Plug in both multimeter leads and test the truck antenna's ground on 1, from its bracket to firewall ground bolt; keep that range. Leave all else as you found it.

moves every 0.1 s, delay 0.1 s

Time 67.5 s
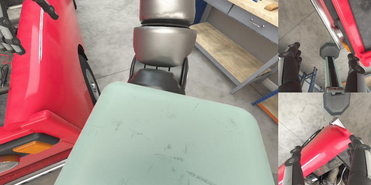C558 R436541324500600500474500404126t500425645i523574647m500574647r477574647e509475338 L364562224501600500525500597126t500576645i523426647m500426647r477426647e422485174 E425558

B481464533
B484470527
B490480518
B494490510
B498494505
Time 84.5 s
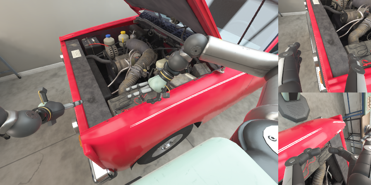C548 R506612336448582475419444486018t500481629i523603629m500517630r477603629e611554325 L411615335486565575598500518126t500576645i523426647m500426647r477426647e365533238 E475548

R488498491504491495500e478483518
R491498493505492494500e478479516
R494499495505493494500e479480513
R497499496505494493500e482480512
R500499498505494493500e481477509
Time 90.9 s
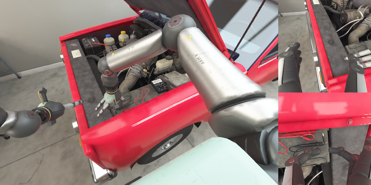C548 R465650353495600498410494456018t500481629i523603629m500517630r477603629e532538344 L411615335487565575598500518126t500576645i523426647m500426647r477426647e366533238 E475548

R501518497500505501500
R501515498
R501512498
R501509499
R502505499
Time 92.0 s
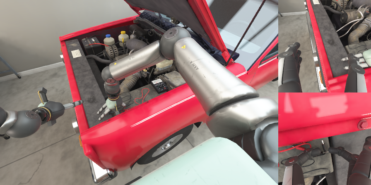C548 R465660352494600497408493461018t500481629i523603629m500517630r477603629e531545344 L411615335486565575598500518126t500576645i523426647m500426647r477426647e366533238 E475548

R501504499
R501504499
R501504499e496503499
R501499499e499501500
hold
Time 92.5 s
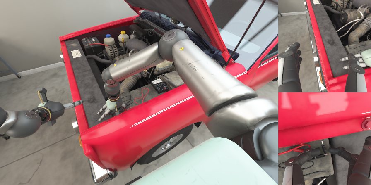C548 R465661352494600497408493461017t500482628i523603629m500517630r477603629e530546344 L411615335486565575598500518126t500576645i523426647m500426647r477426647e366533238 E475548

hold
hold
hold
hold
hold
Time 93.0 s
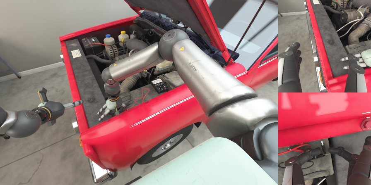C548 R465661352494600497408493461018t500481629i523603629m500517630r477603629e531546344 L411615335487565575598500518126t500576645i523426647m500426647r477426647e366533238 E475548

hold
R502500499
R502501499
hold
R501501499t500501500m500499500
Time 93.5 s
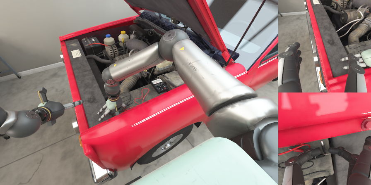C548 R465662352494600497408493461017t500482628i523603629m500517630r477603629e531546344 L411615335487565575598500518126t500576645i523426647m500426647r477426647e366533238 E475548

Rt500505500m500495500
R501501499
Rt500504501m500495500
Rt500503501m500495500
Rm500495500
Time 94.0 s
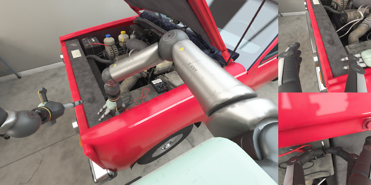C548 R465662352494600497408493461009t500486628i523603629m500512630r477603629e531546344 L411615335486565575598500518126t500576645i523426647m500426647r477426647e366533238 E475548

Rt500503501m500495500
Rt500499500m500499499
Rt500502499i500497503m500495497r500497503
R501501499t500503499i500494505m500494497r500494505
Rt500503499i500494505m500494497r500494505
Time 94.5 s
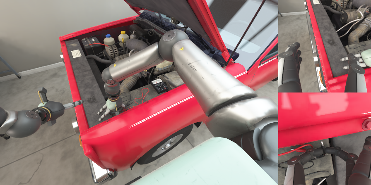C548 R465662352494600497408493461005t500487628i523603629m500509631r477603629e531546344 L411615335486565575598500518126t500576645i523426647m500426647r477426647e366533238 E475548

R501500499i500494505r500494505
Ri500494505r500494505
Ri500494505r500494505
hold
hold
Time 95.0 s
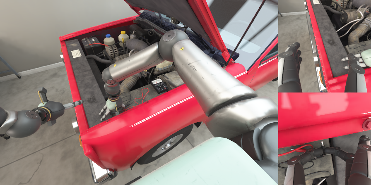C548 R465662352494600497408493461003t500487628i523593637m500508630r477593637e531546344 L411615335486565575598500518126t500576645i523426647m500426647r477426647e366533238 E475548

R499499498
R497498497
R495498496
R494498495
R494497495
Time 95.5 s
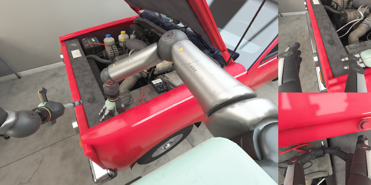C548 R463661351494600497408493461003t500487628i523591639m500508630r477591639e530546344 L411615335486565575598500518126t500576645i523426647m500426647r477426647e366533238 E475548

R496495496
R498489498
R499482499
R502478500500502500500
R505477501500505500500 L502499500
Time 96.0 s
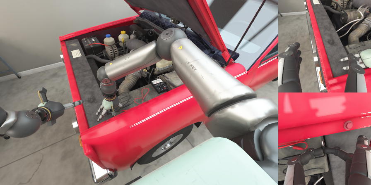C548 R461656350494600497408493462003t500487628i523591639m500508630r477591639e529543344 L411615335487565575598500518126t500576645i523426647m500426647r477426647e366533238 E475548

R511480506499512500500 L507500503501500500500
R516485512499519499500e515494503 L514502506502501500500
R520489515499524499500e516496503 L521504510503501501500
R521490515499525499500 L525504513505501501500
R521490516500525499500 L529505515506501501500
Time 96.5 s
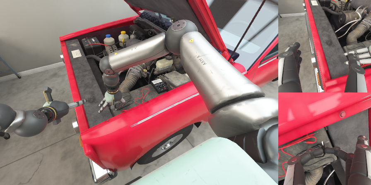C548 R468647355494600498400494492003t500487628i523591639m500508630r477591639e539539345 L417616338487562578599500517126t500576645i523426647m500426647r477426647e369534247 E475548

R521490515500524498500 L531505516506501501500
R520490514499524498500 L532506517506501501500
R519490514499524499500 L531506516506501501500e520510534
R520490515500524499500 L531506516506501501500
R520490515500524499500e511496500 L531506516506501501500
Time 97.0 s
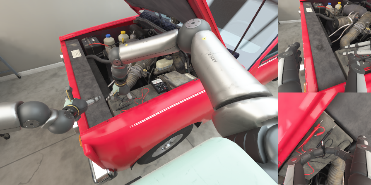C548 R477643363496600499406497534003t500487628i523591639m500508630r477591639e546539346 L431620347487553584599500515126t500576645i523426647m500426647r477426647e377539261 E475548

R520489515499525499500e511497500 L533506517506502501500
R519490514499523499500 L532505516506502501500
R518491512500522498500 L531506516506501501500
R516492511500520498500 L531507516505501500500
R514493510500517499500 L528506514504501500500
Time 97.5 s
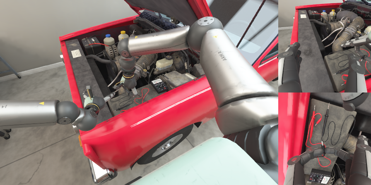C548 R488637372498600500433499574003t500487628i523591639m500508630r477591639e554538346 L450624358489543590599500513126t500576645i523426647m500426647r477426647e392546279 E475548

R512493508500515499500 L525506512
R509494506500511499500 L521505510
R506495504500509500500 L518505508
R503497501500506500500 L515505506
R501499499 L511503505
